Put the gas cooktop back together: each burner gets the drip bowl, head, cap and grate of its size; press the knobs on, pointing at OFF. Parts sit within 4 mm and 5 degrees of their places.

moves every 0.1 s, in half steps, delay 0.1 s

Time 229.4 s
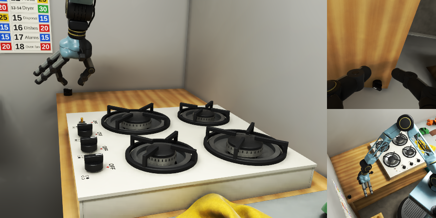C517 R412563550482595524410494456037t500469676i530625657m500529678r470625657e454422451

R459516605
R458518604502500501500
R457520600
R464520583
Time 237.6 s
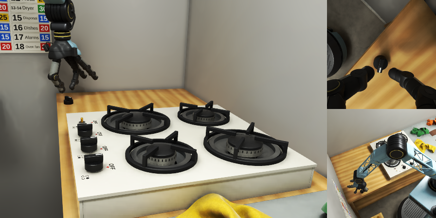C517 R408570548503600504556494582025t500475676i530622660m500523678r470625657e393408477

R502544499499526502500
R502542501500512500500t500502500i500503497m500498500
R501528498t500505500m500495500
R500512500m500495500
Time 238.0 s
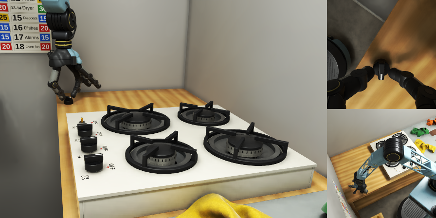C517 R409578548503600504566495575022t500476676i530621660m500521678r470625657e392413482

R502504499t500505500m500494500
Rt500505500m500494500
Rt500505500m500499499
Rt500505500m500500499
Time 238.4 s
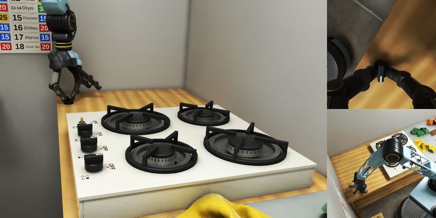C517 R409578548503600504566495575015t500481676i530621661m500519679r470625657e392413482

Rt500506500
R500502500
Rt500506499
Rt500501499
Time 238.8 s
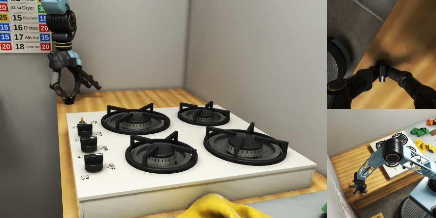C517 R409578548503600504566495575013t500485676i530621661m500522679r470625657e392413482

Rt500513494i500502498m500476490r500497503
Rt500526486i500499501m500457477r500493506
R501500498t500535478i500495504m500445463r500493506
R501486498500498500500i500493505r500492506
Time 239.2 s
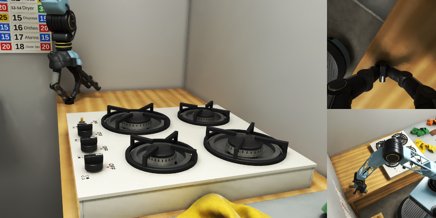C517 R409578548503600504566495575012t500486676i530618663m500521679r470619662e392413482

R502470494500496500500i500492506r500492506
R507446481500490500500i500492505r500492506
R515430463500484500500i500492505r500492505
R526428437500478500500r500492505
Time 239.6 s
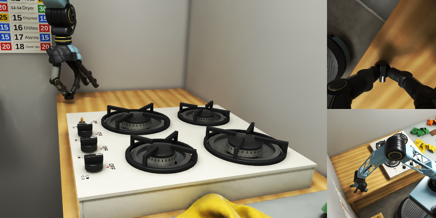C517 R410569545503600504561495579012t500486675i530607670m500521679r470610669e393405475

R534436418499472502500i500493504r500493504
R540450405498468501500r500493504
R541460401498464501500
R542472398498462499500i500496502r500495502
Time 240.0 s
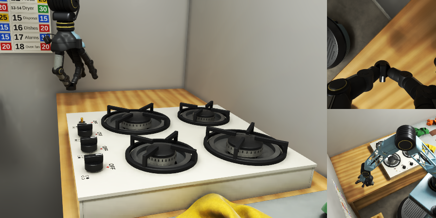C517 R418558527502600505542495591012t500486675i530601674m500521679r470601674e401393459

R544476396498460499500
R545482394498460499500i500497501r500496502
R542486396498460501500
R542490396499460502500i500498501r500497501
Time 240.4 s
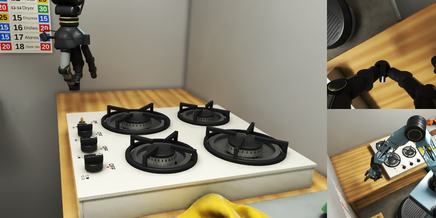C517 R427554506501600505514495599012t500486675i530597675m500521679r470597676e409386443

R542492398499462502500i500497501
R542494398498464499500e525480434
R541498400498466499500e509482446
R541500400500468500500e501484454
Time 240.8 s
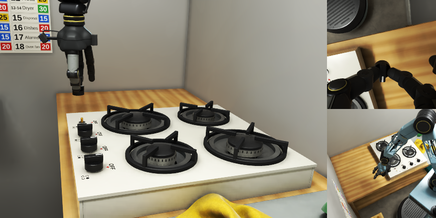C517 R435553485500600505488495599012t500486675i530594676m500521679r470595676e414382429

R542502396500472500500e500484458
R542502396500476500500e509488455
R541506400498480499500e518492453
R538508411498488499500e517496461
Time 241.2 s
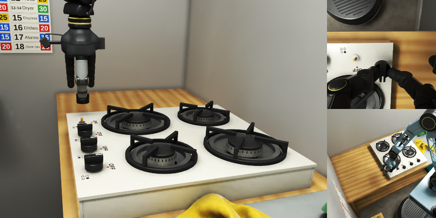C517 R444553464498600506470494595012t500486675i530594676m500521679r470595676e416379419

R530510425
R517508455
R507504481
hold
